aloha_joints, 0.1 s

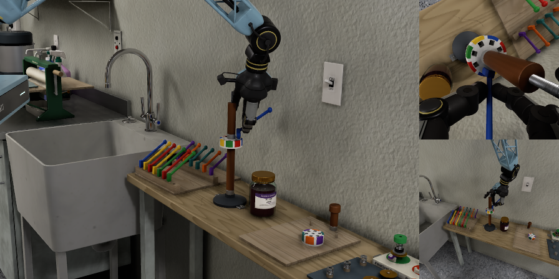R joints 14 51 30 85 -5 51 -79, 802 151 246, -8 32 -94, 5 95 32, 1, tips 0 -13 175, 30 96 176, 0 12 177, -30 95 177. Torso joints 604. Camera 579 -1423 612, 7 96 -25, 100 -7 1
[0.251, 0.896, 0.522, 1.483, -0.084, 0.884, -1.377, 0.01, 0.000, -0.013, 0.175, 0.030, 0.096, 0.176, 0.000, 0.012, 0.177, -0.030, 0.095, 0.177, 0.604]

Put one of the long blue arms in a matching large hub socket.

[0.250, 0.906, 0.521, 1.492, -0.088, 0.860, -1.380, 0.00, 0.000, 0.012, 0.162, 0.030, 0.096, 0.176, 0.000, -0.028, 0.152, -0.030, 0.095, 0.177, 0.603]
